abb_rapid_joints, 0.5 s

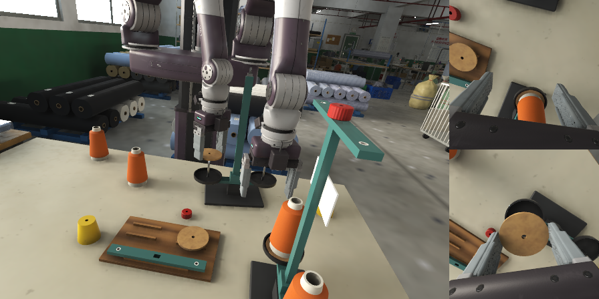R joints -52 43 32 87 -1 18 1, 301 116 149, 0 0 -100, -79 62 -1, 73. L joints 12 46 28 84 -1 21 0, 462 277 151, 0 0 -100, -20 98 0, 94. Torso joints 832. Base. Camera 946 213 460, -91 -8 -42, -13 99 10
T_ROB_R: MoveAbsJ [-52.0,42.7,31.9,87.5,-1.1,17.7,1.3], vmax, fine, tool0;
T_ROB_R: g_MoveTo 72.8;
T_ROB_L: MoveAbsJ [12.1,46.3,27.9,84.2,-0.9,21.5,0.4], vmax, fine, tool0;
T_ROB_L: g_MoveTo 94.0;
Set_torso [832.0];
Set_base [0.0,0.0,0.0];

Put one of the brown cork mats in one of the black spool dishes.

T_ROB_R: MoveAbsJ [-52.0,43.8,32.2,86.8,-1.2,17.2,1.5], vmax, fine, tool0;
T_ROB_R: g_MoveTo 62.7;
Set_base [0.2,-0.1,0.0];
